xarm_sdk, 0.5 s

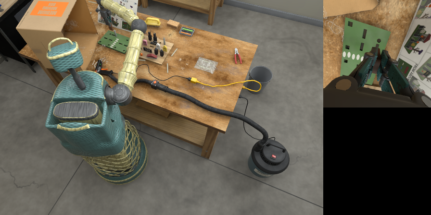R 910 2 1032, 0 0 -100, 89 -46 0, 11. Base. Camera -813 -590 2486, 50 6 -86, 2 -100 -6
arm.set_servo_cartesian([909.6, 2.1, 1031.9, -179.7, 0.0, 62.4])
arm.set_gripper_position(83)
base.move(0.0, 0.0, 0.0)

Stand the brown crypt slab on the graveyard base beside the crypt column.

arm.set_servo_cartesian([909.0, 1.5, 981.7, -179.7, -0.1, 62.3])
arm.set_gripper_position(52)
